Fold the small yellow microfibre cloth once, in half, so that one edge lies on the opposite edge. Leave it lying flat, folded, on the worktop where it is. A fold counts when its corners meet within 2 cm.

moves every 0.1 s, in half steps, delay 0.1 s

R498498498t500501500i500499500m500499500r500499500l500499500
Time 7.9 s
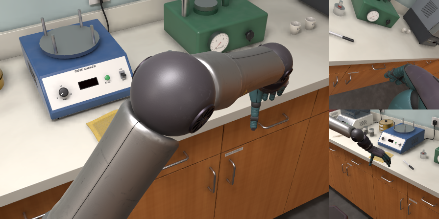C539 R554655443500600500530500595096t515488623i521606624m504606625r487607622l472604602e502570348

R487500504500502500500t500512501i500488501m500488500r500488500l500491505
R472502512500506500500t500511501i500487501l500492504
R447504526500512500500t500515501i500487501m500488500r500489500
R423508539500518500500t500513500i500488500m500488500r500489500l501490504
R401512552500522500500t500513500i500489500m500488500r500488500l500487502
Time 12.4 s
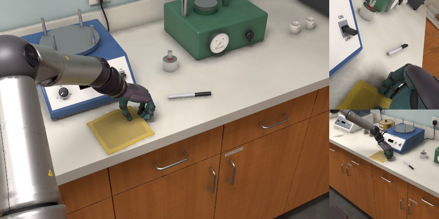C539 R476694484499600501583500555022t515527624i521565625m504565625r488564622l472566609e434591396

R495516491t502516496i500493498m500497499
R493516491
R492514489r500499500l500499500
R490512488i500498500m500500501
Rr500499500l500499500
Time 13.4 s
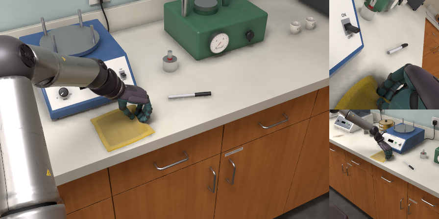C539 R475694483500600501583499555003t516541621i521559624m504560623r488559622l472561609e433591396

Rr500499500l500499500
Rt500505498i500496499m500499500r500498500l500498500
Rt500506498i500495499
Rm500499500
R493498491
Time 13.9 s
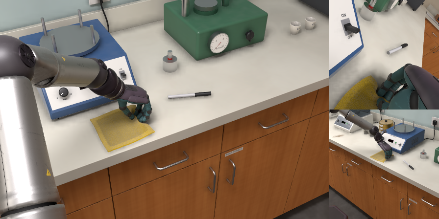C539 R475694483500600501584499555002t516541622i521558624m504559623r488557622l472558609e432591395

R488470488r500499500e508476485
R480446485m500499500
R472432482l500499500
R463436474i499495498
R452452470t501507498m500499500
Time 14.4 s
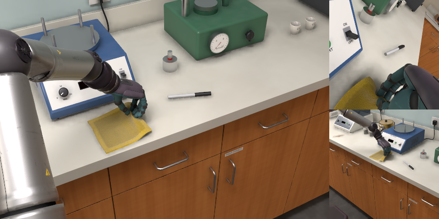C539 R471687481500600500583500555002t516541622i521558625m504558624r488556622l472558609e433586392

R447470466498500500500
R443486465
R445504465i500494498r500499500
R448520468m500498500l501499500
R458534473
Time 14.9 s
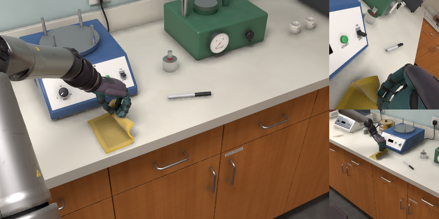C539 R460683474500600499583501555001t516542622i521558625m504558624r488555622l472557609e427581385

R469544479
R480542485
Rr500499500
R497512495i499493498
Rt501507497
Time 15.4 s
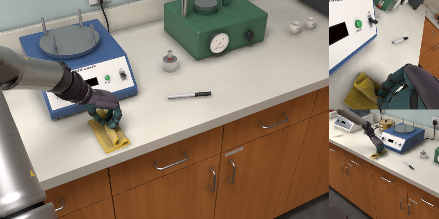C539 R455690471500600499583501555001t516542622i521558625m504557624r488554622l473556609e422584385

hold
Ri500493498
hold
Rt501507498i500494498
R500496498t500499500i500501500m500505501r499507501l499506501
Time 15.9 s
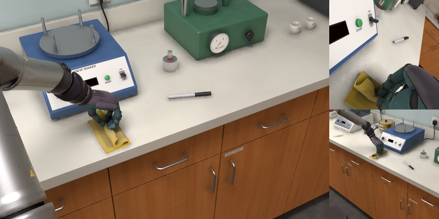C539 R455690471500600499583501555001t516541622i521557625m504557624r488554622l473556609e422584385

R500494498t499483502i500514501m500515501r500516501l496518502
R500492498t499472502i500523500m500523501r500525500l498523501
R502490498t500474502i500521500l501520499
R503490496i500513500m500511500r500513499
R503490496r500506499l502506499
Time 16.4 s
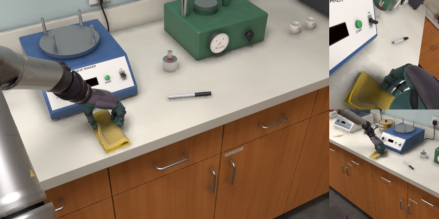C539 R455689471500600499583501555049t515516625i521579625m504579626r487578622l471580610e422583384

R501492496
R500492498t500497500i500502500m500502500r500503500l500503500
R498492498t500497500i500502500m500503500r500503500l500503500
R495490495t500495500i500504500m500505500r500505500l500504500
R489484490t500494500i500506500m500507500r500506500l500505499
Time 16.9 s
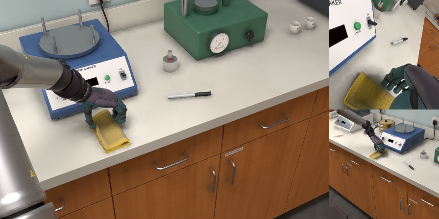C539 R454688471500600499583501555058t515510625i521583626m504583625r487584622l472587610e422583384

R484476485t500495500r500505500l500504499
R477464480t500485500i500515500m500515500r500512500l500512495
R470450473t500482498i500515499m500518500r500515500l501511495
R464430460
R463414448i500507498r500507500l500506497
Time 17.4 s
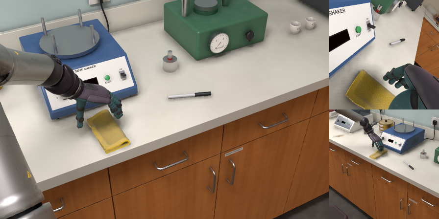C539 R450682468500600499583501555094t515492624i521601625m504603626r487600622l473600605e421579380

R462404431i500504499r500505500
R461402421t500499500
R463410413
R467420412
R473440423
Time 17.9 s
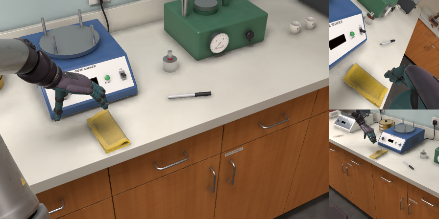C539 R442663454500600500583500555096t515487623i521606624m504606626r487607622l472604603e423567362

R481458440
R490476462
hold
hold
hold
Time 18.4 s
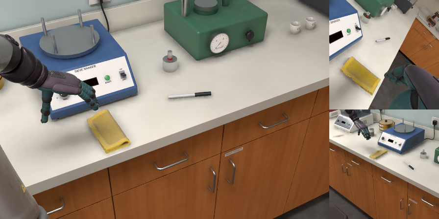C539 R439657445500600500583500555096t515488623i521606624m504606626r487607622l472604603e427561351

hold
hold
hold
hold
hold
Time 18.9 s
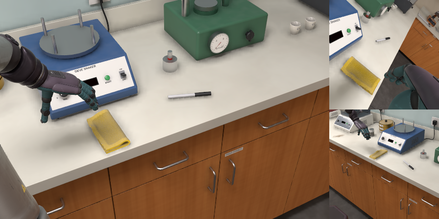C539 R439657445500600499583501555096t515488623i521606624m504606626r487607622l472604603e427561351

hold
hold
hold
hold
hold
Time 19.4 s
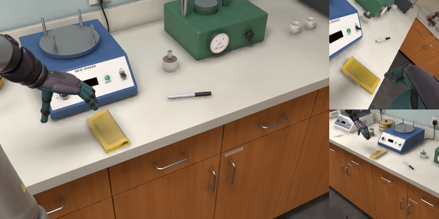C539 R439657445500600499583501555096t515488623i521606624m504606626r487607622l472604603e427561351

hold
hold
hold
hold
hold
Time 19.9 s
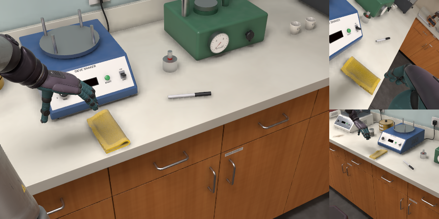C539 R439657445500600499583501555096t515488623i521606624m504606626r487607622l472604603e427561351

done
